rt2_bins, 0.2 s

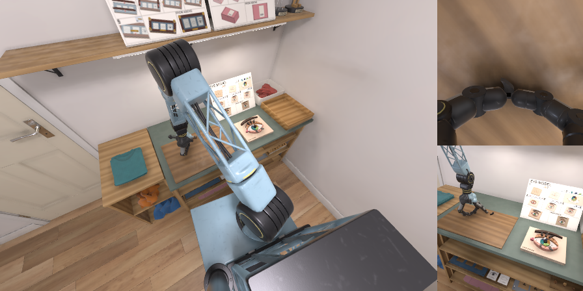R 655 175 21, 0 0 -100, 85 -53 0, 5, tips 0 -16 158, 30 120 160, 0 12 160, -30 121 160. Camera 9 177 904, 55 -21 -81, -36 -93 0

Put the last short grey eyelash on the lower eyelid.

0 128 126 144 128 128 129 255 128 129 128 128 125 130 128 127 128 128 124 131
